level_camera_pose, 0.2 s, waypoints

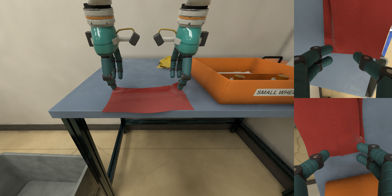R 100 134 329, 1 98 19, -1 -19 98, 48, tips 0 -33 145, 12 32 147, -12 32 146. L -102 134 325, 0 98 20, 2 20 -98, 36, tips 0 27 146, 12 -26 147, -12 -26 146. Base. Head 0 32. Camera 200, 0 53 85, 100 0 0
R525533332501598519499481598048t500500500i500500500m500500500 L475533331500598520502520402036t500500500i500500500m500500500 B500500500 E500500

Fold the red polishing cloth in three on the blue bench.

R525533327500596529500471596048i500500501m500500501 L475533327499596529501529404036 E501500
